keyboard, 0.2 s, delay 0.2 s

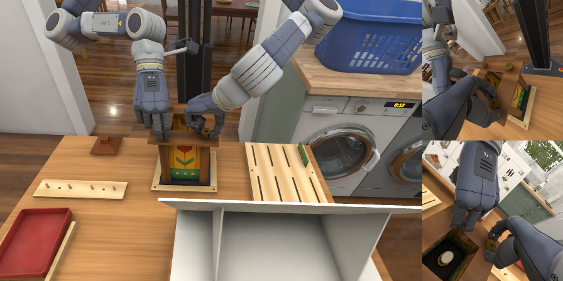R -99 388 469, 1 100 0, 18 0 -98, 28, tips 15 26 124, 24 69 125, 6 69 125, -10 40 65, -21 39 59. L 11 390 470, 0 100 0, 76 0 -65, 26, tips 15 -27 124, 23 -68 125, 6 -69 125, -10 -40 65, -21 -39 59. Base. Camera 577, 4 67 74, 100 -6 0

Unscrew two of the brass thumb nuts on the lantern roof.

R> f1 e7 x4 thumb 0 -1 0 index 0 -1 0 middle 0 -2 0 L> e7 x6 thumb 0 -3 -1 index 0 2 0 middle 0 1 0
